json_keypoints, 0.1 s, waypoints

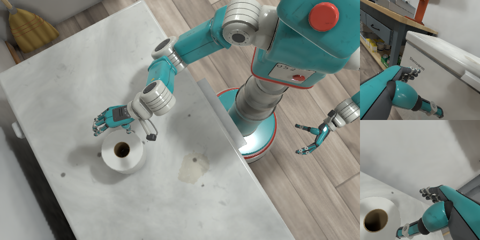R 330 -386 1030, 33 -23 -92, 33 -88 34, 63, tips 10 -8 81, 14 70 82, 2 70 83, -9 71 81, -18 68 68. L 182 107 817, 20 -93 -31, -96 -25 14, 63, tips 10 8 81, 14 -69 82, 3 -70 83, -8 -70 80, -19 -69 68. Camera 448 -182 1865, -22 -6 -97, -25 97 -1
{"right": {"points": [290.9, -358.6, 1139.6, 316.8, -349.6, 1015.6, 344.1, -423.1, 1044.0], "thumb": [10.3, -8.1, 80.9], "index": [13.8, 69.8, 82.0], "middle": [2.4, 69.6, 82.7], "ring": [-8.6, 70.7, 80.5], "little": [-18.4, 68.4, 67.8]}, "left": {"points": [157.7, 218.7, 853.8, 142.0, 96.5, 822.8, 221.8, 117.6, 811.2], "thumb": [9.9, 7.6, 81.4], "index": [13.9, -69.4, 82.1], "middle": [2.6, -69.7, 82.7], "ring": [-8.3, -70.2, 80.2], "little": [-18.6, -68.6, 67.6]}}

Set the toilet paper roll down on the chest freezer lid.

{"right": {"points": [290.0, -358.3, 1140.3, 315.7, -348.9, 1016.3, 343.5, -422.3, 1044.5], "thumb": [10.3, -8.2, 80.8], "index": [13.8, 69.3, 81.9], "middle": [3.0, 69.6, 82.7], "little": [-18.3, 68.5, 67.8]}, "left": {"points": [157.9, 218.6, 853.8, 142.2, 96.4, 822.8, 222.0, 117.6, 811.2]}}
